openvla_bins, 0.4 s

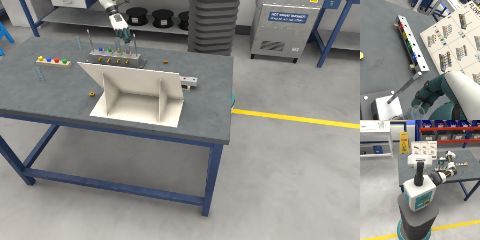R -304 -449 1369, 3 69 72, 57 58 -58, 18, tips 15 30 124, 24 64 125, 6 63 125, -10 43 56, -22 42 51. Base. Camera 1663, 1 -70 -71

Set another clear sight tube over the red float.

128 129 129 128 128 128 9 128 128 128 128 128 128 128 128 128 128 128 128 128 128 128 128 128 128
